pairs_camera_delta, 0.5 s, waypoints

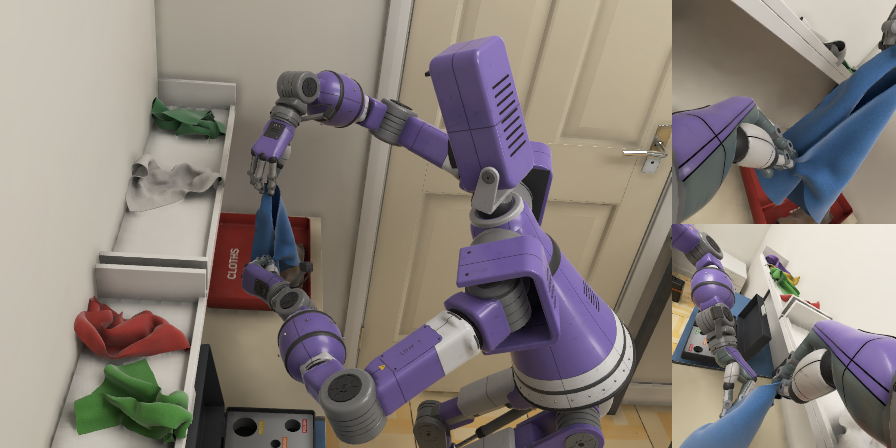R -138 -73 1637, -17 89 42, -38 33 -86, 0, tips 12 45 123, 21 49 125, 1 50 127, -13 46 122. L -145 86 1715, 14 -26 96, 98 18 -10, 0, tips 15 -46 125, 24 -52 126, 4 -49 125, -13 -47 122. Base. Camera 1305, 9 -80 -59

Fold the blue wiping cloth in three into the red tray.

R: position x=+0 y=-12 z=+26 rotation rx=-0.1 ry=+6.7 rz=+4.5 thumb thumb_x=+8 thumb_y=+32 thumb_z=-18 index index_x=-2 index_y=-21 index_z=-10 middle middle_x=+4 middle_y=-13 middle_z=-7 | L: position x=+1 y=-14 z=-4 rotation rx=-6.0 ry=-1.6 rz=+1.0 thumb thumb_x=+3 thumb_y=-31 thumb_z=-15 index index_x=-5 index_y=+18 index_z=-8 middle middle_x=+1 middle_y=+9 middle_z=-5 ring ring_x=+0 ring_y=+0 ring_z=+0 | base forward=+0 left=+0 turn_left=+0.0
